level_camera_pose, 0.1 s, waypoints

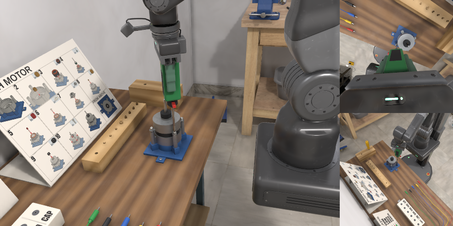R -26 342 710, 0 100 1, -18 -1 98, 42. Camera 579, -4 52 85, 100 7 0
R494586428500600501482499598042

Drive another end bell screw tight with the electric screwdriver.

R494587427500600500483500598032
